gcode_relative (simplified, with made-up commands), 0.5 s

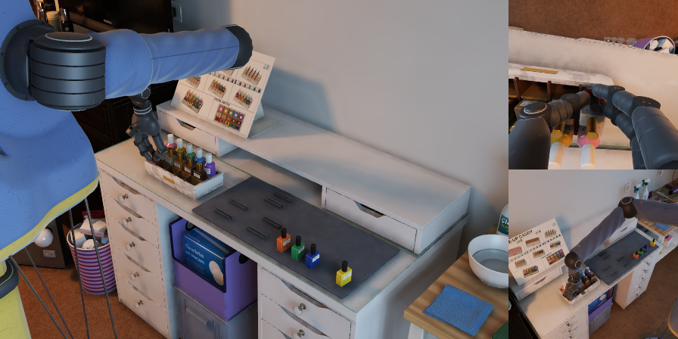R 715 195 86, 16 3 -99, 10 99 4, 6, tips 0 -16 176, 15 8 176, -15 18 178. Base. Camera -639 -1132 1136, 71 48 -51, 55 -83 -1

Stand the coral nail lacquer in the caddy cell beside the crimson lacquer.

G91 G1 X0.4 Y-0.1 Z10.6 A0.0 B0.0 C0.0 S14.8
M100 (thumb) 0.0 -2.2 1.0
M100 (index) 0.0 8.2 2.0
M100 (middle) 0.0 -1.0 0.1
